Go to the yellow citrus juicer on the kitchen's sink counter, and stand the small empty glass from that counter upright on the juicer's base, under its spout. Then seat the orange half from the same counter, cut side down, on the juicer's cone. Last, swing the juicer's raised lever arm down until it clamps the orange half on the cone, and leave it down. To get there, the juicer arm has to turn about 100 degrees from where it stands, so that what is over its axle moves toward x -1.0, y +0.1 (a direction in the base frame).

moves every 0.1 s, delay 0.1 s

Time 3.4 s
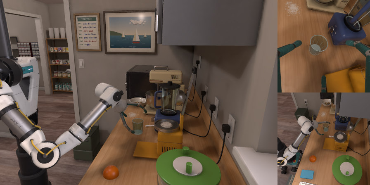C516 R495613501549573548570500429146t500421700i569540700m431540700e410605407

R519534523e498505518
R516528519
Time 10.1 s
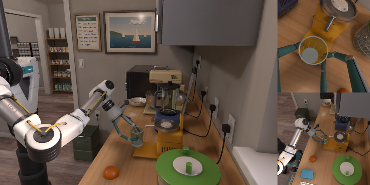C516 R499618458564576489484500401042t500428698i503502697m494502699e424577382

R528510496
R518512498
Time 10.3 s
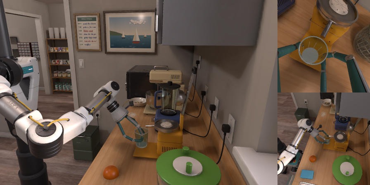C516 R505619457564576489483500401042t500428698i503502697m494502699e426573382

R510511499
R503508501
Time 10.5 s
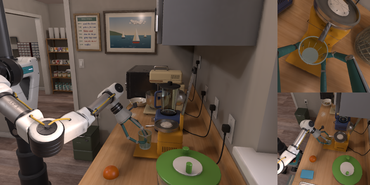C516 R509621456564576489483500401042t500428698i503502697m494502699e426573382

hold
hold
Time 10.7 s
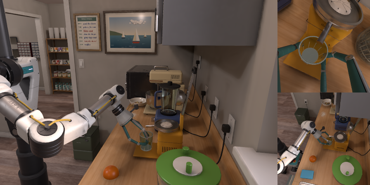C516 R510623456564576489484500401042t500428698i503502697m494502699e426573383

hold
hold
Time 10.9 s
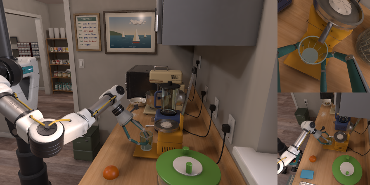C516 R510623456564576490484500401042t500428698i503502697m494502698e426574383

hold
R499502499t500510501i498499499m508491496
Rt500501500i500500501m500500501
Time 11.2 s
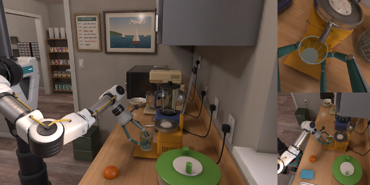C516 R510623456564576490484500401042t500427698i503502697m494502698e426574383

Rt500499500i501500500m499500500
R499501500t500499500i500500499m497500500
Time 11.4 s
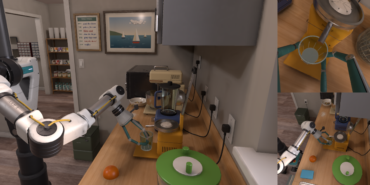C516 R510623456564576490484500401044t500427698i505502698m495503699e426574383

Rt500499500i501501499m497500499
Rt500498500i502502500m497501500
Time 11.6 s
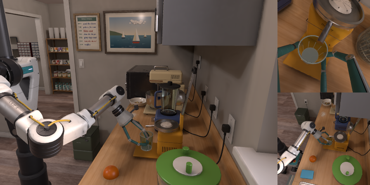C516 R510624456564576490484500401046t500425698i505502698m493503699e426574382

Rt500494501i512507501m489507501
Rt500490502i522513502m480513501
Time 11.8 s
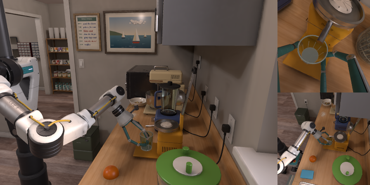C516 R510624456564576489484500401049t500424698i506503697m491503698e426574382

Rt500488501i529517501m472517500
Rt500487501i531518501m470518500
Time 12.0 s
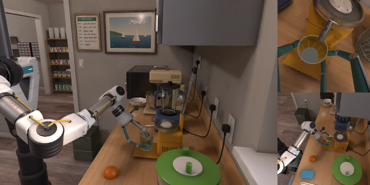C516 R510624456564576489484500401069t500417699i517510699m481510699e426574382

Rt500490500i531518500m469518500
Ri525515500m475515500
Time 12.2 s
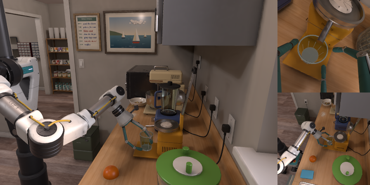C516 R510624456564576489484500401106t500409699i537521700m462521699e426574383

Rt500499500
hold
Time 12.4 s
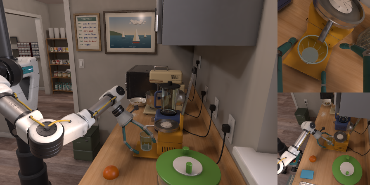C516 R510624456564576489484500401139t500403699i556532700m443532700e426574383

Ri502501500m499501500
Rt500501500
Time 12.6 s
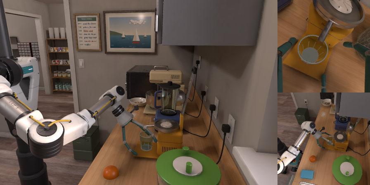C516 R510624456564576489484500401147t500405699i562536700m437536700e426574383

Rt500502500
Rt500503500
Rt500504500
Rt500504500
Rt500504500
Rt500504500
Rt500504500
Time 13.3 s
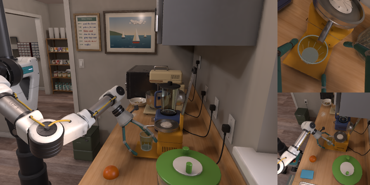C516 R510624456564576489484500401143t500411699i562536700m437536700e426574383

Rt500504500
Rt500504500
Rt500504500
Rt500504500
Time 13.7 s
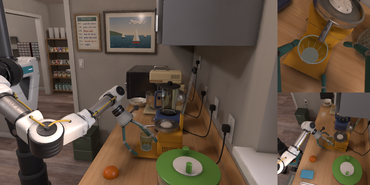C516 R510624456564576489484500401139t500417700i562536700m437536700e426574383

Rt500504500
Rt500504500
Rt500504500
Rt500504500
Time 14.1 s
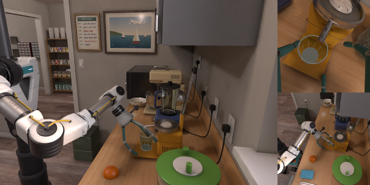C516 R510624456564576489484500401135t500422700i562536700m437536700e426574383

Rt500504500
Rt500504500
hold
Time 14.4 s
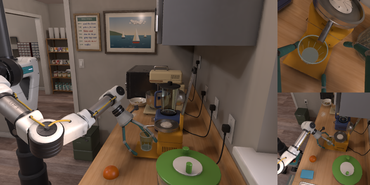C516 R510624456564576489484500401134t500425700i562536700m437536700e426574383

Rt500503500
hold
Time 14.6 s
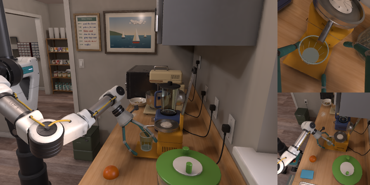C516 R510624456564576489484500401132t500427699i562536700m437536700e426574383

R495494501
R488486501
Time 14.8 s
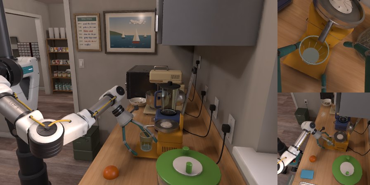C516 R510624456564576489484500401132t500428699i562536700m437536700e426574383

R479475501499500501500
R470465502498499501500
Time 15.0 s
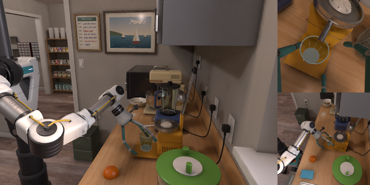C516 R509623456564576489484500401131t500428699i562536700m437536700e426573382

R465462500496495503500
R462467495493490506500
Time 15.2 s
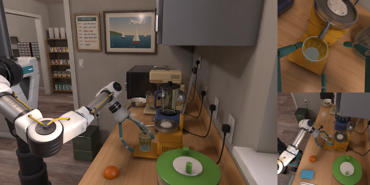C516 R505618456564576489484499401131t500428699i562536700m437536700e426571381

R465476489490486508500t500499500
R468485485488483510500
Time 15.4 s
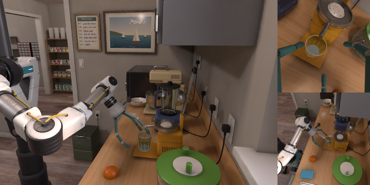C516 R499612456563577490488496401131t500429699i562536700m437536700e427568379

R471491484487482510500
R473495484488481511500
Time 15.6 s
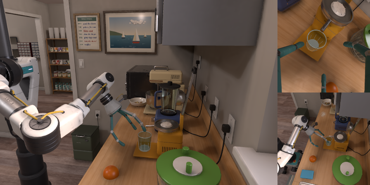C516 R494609453560580490498490401132t500428699i562536700m437536700e426565376

R474496484488481511500
R475497483488480511500
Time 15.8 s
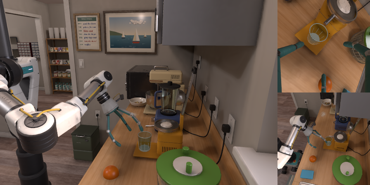C516 R489609451556582491509483402132t500428699i562536700m437536700e425563373

R477498483489479510500
R478499482489479509500
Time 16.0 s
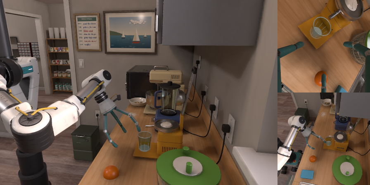C516 R485609448552585491521477405132t500428699i562536700m437536700e424560370

R480500482490479509500
R482501481490479508500
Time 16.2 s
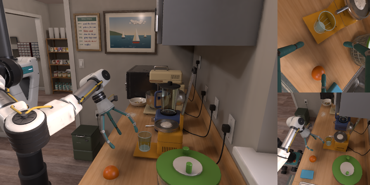C516 R481609445548587492533473410132t500428699i562536700m437536700e422558366

R484503481490478507500
R485505481490478506500
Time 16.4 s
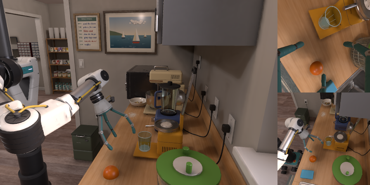C516 R478609442545589493545470416132t500428699i562536700m437536700e420556363

R487506480490478506500
R489507480490478505500
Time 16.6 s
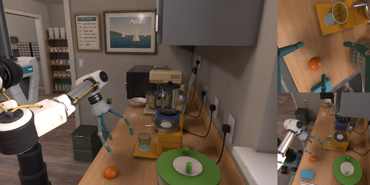C516 R475610439543590493556467424132t500428699i562536700m437536700e418555360

R492509479490477505500
R493510479490477504500
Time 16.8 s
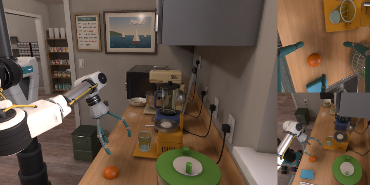C516 R473611435541591493566465433132t500428699i562536700m437536700e415553357

R495511479490477503500
R496512479490477502500
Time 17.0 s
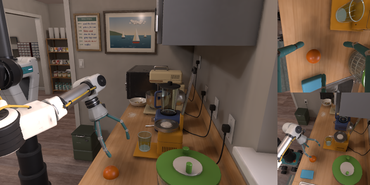C516 R472613432539592493575464444132t500428699i562536700m437536700e413552354

R498513479490477502500
R499513479491478502500
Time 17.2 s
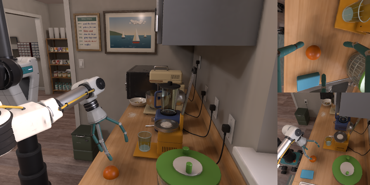C516 R471615428539592493582462457132t500428699i562536700m437536700e410551351

R499512482492481502500
R499509486494485501500
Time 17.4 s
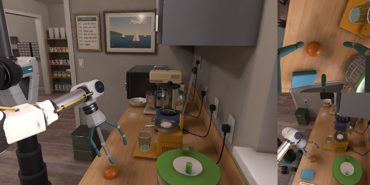C516 R471618424539592493587461470132t500428699i562536700m437536700e407551349

R499506491496490500500
hold
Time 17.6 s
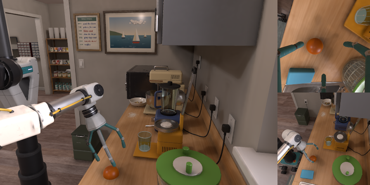C516 R471619422539592494590461479132t500428699i562536700m437536700e405550347

hold
R499499501499499500500
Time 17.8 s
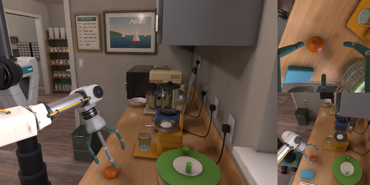C516 R471620420539592494590461484132t500428699i562536700m437536700e403550346

hold
hold
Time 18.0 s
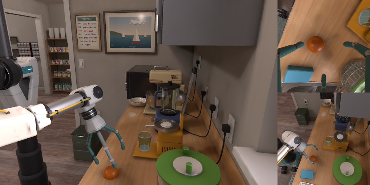C516 R471620420539592494591460485132t500428699i562536700m437536700e403550346

Rt500494500i490494500m510494500
Ri480489501m520489501
